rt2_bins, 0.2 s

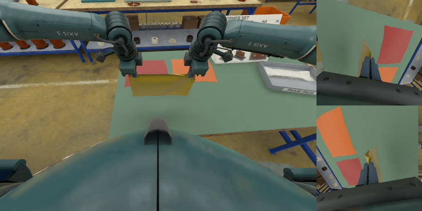R 502 -138 1078, 32 0 -95, -95 -1 -32, 2. L 501 100 1078, 31 -1 -95, 95 0 31, 2. Base. Head 0 55. Camera 101 0 1419, 57 0 -82, 0 -100 0

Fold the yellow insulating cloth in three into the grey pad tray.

0 128 128 128 128 128 128 248 127 128 128 130 126 128 248 128 128 128 128 128
